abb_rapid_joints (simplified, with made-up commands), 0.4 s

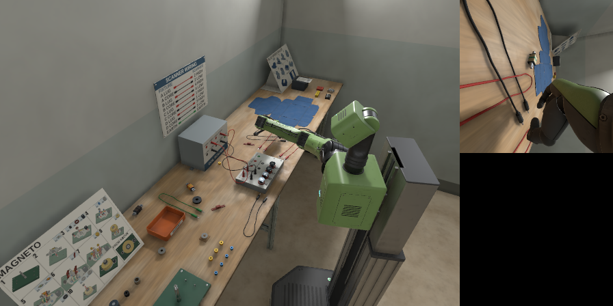R joints 19 61 59 -103 36, 271 -728 49, -71 -4 -70, 5 -100 0, 13, tips 18 28 106, 17 67 108, 6 44 74, -10 40 66. Torso joints 620. Base. Camera 323 805 1059, 14 -78 -61, -99 -17 -1
MoveAbsJ [19.2,61.2,59.3,-103.3,36.1], v10, fine, tool0;
g_MoveTo 12.6;
Set_thumb [17.6,27.7,106.3];
Set_index [17.5,66.7,108.0];
Set_middle [6.5,43.9,74.0];
Set_ring [-9.9,39.9,65.6];
Set_torso [619.5];
Set_base [0.0,0.0,0.0];

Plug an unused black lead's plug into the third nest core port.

MoveAbsJ [16.7,60.4,58.5,-102.7,37.3], v60, fine, tool0;
g_MoveTo 12.4;
Set_thumb [17.5,27.5,106.3];
Set_index [17.5,66.5,107.2];
Set_middle [6.5,43.9,74.1];
Set_ring [-9.9,39.9,64.9];
